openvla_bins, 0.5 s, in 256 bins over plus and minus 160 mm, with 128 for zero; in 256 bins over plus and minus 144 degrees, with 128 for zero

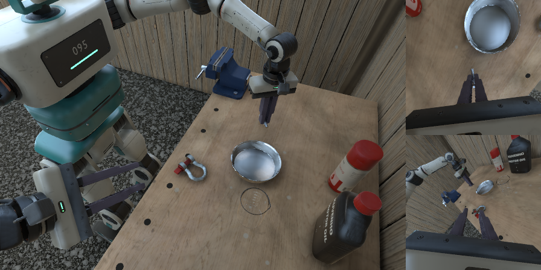R -144 89 505, 62 -19 76, 28 96 2, 34. L 206 -54 800, 3 64 76, -98 15 -8, 8. Camera 641, -1 -65 -76

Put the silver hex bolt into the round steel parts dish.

128 128 128 128 128 128 68 94 186 75 129 131 125 0
